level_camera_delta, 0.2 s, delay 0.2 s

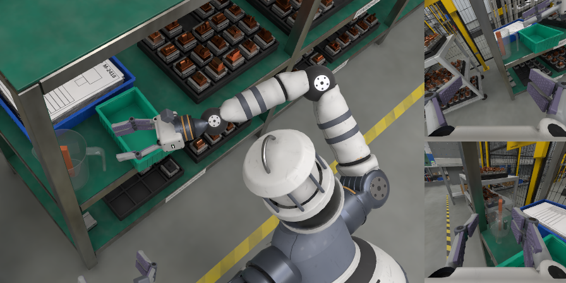R -99 1014 569, -96 21 -21, -21 3 98, 66. L -94 1010 263, -54 40 74, 84 31 44, 120. Camera 1737, 10 86 50, 99 -12 0

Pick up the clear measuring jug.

R489508499503511499499 L500500500500500500500
